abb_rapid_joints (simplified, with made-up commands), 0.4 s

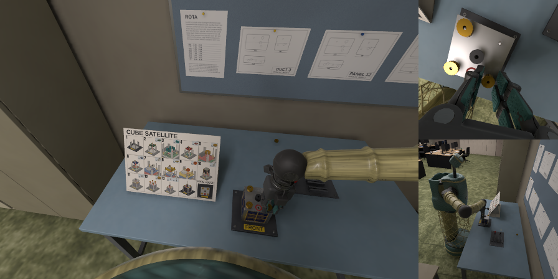R joints 104 43 64 137 85 71 79, 484 -93 139, 0 0 -100, 24 -97 0, 27. Torso joints 715. Base. Camera 129 24 749, 70 22 -68, 30 -95 0
MoveAbsJ [104.0,42.5,64.2,136.6,85.2,71.3,78.8], v10, fine, tool0;
g_MoveTo 26.6;
Set_torso [715.5];
Set_base [0.0,0.0,0.0];

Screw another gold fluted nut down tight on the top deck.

MoveAbsJ [105.2,42.1,63.0,136.6,85.7,70.3,30.6], v20, fine, tool0;
Set_torso [714.4];
